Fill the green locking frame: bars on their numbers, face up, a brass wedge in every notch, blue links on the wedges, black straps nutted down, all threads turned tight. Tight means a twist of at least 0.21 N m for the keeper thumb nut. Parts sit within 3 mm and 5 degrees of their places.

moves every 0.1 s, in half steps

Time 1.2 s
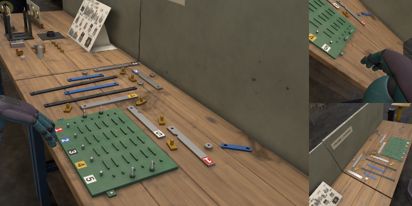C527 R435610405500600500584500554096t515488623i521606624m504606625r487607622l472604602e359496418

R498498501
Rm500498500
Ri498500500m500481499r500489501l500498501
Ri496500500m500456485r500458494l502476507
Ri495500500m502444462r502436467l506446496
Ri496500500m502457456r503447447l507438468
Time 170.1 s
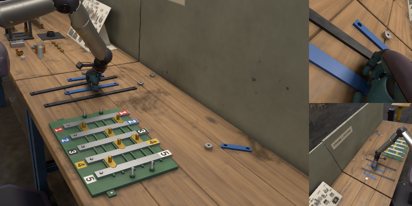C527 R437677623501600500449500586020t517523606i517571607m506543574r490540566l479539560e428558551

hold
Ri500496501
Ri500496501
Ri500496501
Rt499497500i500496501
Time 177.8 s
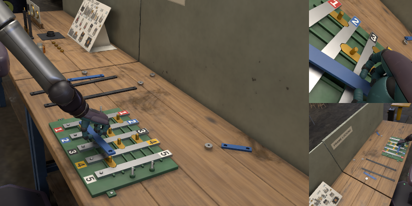C527 R460665499500600500584500554010t517529607i519563609m506545563r490543556l478541551e384544487

R496508498509500503500
R497510499511500505500
R499510498511500505500
R500506500
hold
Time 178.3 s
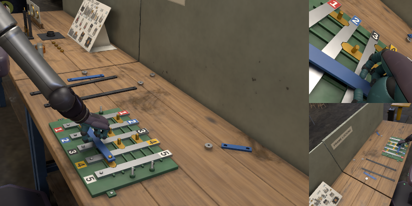C527 R460667498498600506584499554010t517529607i519563609m506545563r490543556l478541551e385548486

R498498501
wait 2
R498492501503500501500
R500490500505500504500
R501490502504500502500
R501494502500500500500
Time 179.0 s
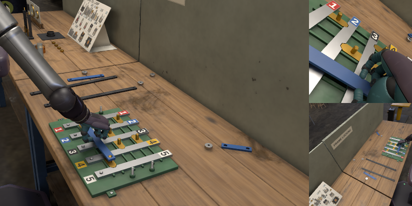C527 R460667498496600508584499554010t517529607i519563609m506545563r490543556l478541551e386548486

R498500504495500496500
R497502502491500494500
hold
hold
hold
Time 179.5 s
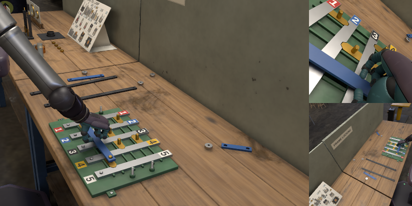C527 R460667499499600505585498553010t517529607i519563609m506545563r490543556l478541551e385548485

hold
R498502501499500498500
R498508501
R498514501496500498500
R498516501496502498500t500512493i502485491
R498512501t500504498i501494497
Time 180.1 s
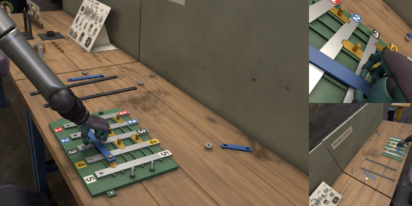C527 R461669498500600503585498553010t517529607i519563609m506545563r490543556l478541551e384549484

Rt500499500i500501500
Rt499497500i499503500
Rt499494501i499505500
Rt499492500i499509499m500499505r500498504l500500503
Rt499492501i497506499m500499506r500499503l500499503
